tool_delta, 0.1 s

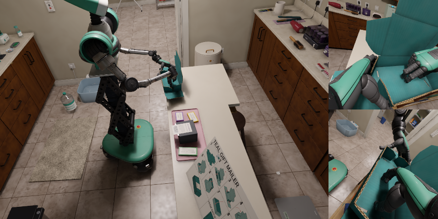R -42 1110 1455, 0 100 1, -13 -1 99, 63, tips 15 6 124, 24 85 125, 7 83 125, -10 41 65, -21 40 59. L -61 1092 1590, 10 64 -76, -98 -5 -17, 96, tips 13 30 111, 20 -127 109, 4 -126 111, -12 -122 112, -32 -109 99. Base. Camera 2007, -6 68 73, 100 8 0

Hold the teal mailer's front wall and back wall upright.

R500498512501500500498t500503500i500500501m500501500l500500500 L497500508500500499500t502497502i500504502m500500500r500500500l499502502 B500500500
